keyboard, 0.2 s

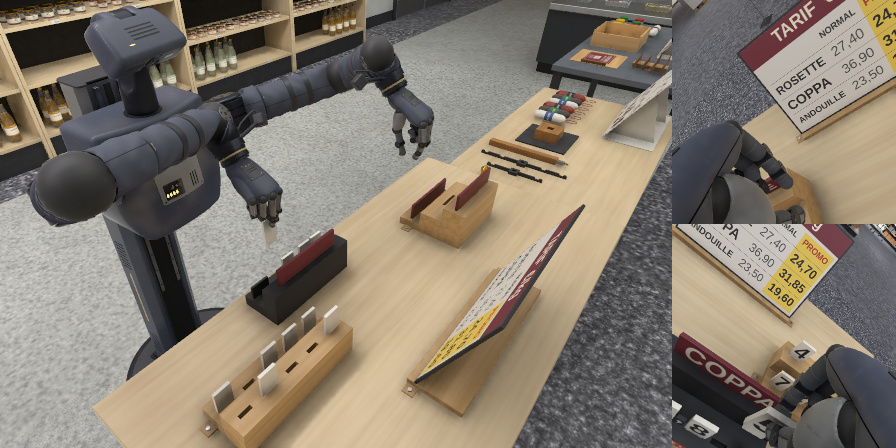R -141 557 745, 2 100 -1, 78 -2 -63, 0, tips 15 37 124, 16 55 126, 7 44 67, -10 41 59, -22 41 53. L 164 487 907, 0 100 0, -83 0 56, 8, tips 15 -31 125, 16 -63 126, 7 -44 74, -10 -40 66, -21 -39 59. Camera 758, 0 61 80, 100 0 0

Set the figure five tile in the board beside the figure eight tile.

R> d1 f4 s1
